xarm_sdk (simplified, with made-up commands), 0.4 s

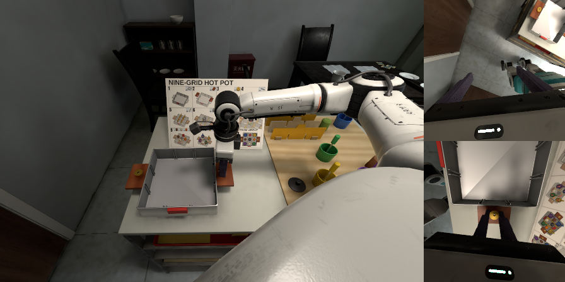R 407 -278 82, 0 0 -100, 78 -63 0, 26. L 301 322 497, 0 0 -100, 0 -100 0, 128. Base. Head -34 45. Camera 137 -46 574, 59 -40 -70, -57 -82 0
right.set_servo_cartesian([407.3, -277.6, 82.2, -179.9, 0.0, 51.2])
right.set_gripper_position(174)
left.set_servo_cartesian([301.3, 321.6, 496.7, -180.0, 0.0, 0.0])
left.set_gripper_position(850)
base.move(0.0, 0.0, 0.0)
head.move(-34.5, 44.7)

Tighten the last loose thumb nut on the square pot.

right.set_servo_cartesian([408.9, -276.3, 82.1, -179.8, -0.7, 0.6])
right.set_gripper_position(110)
left.set_servo_cartesian([301.5, 322.0, 496.4, -180.0, 0.0, 0.1])
base.move(0.0, 0.1, 0.0)
head.move(-34.4, 44.7)
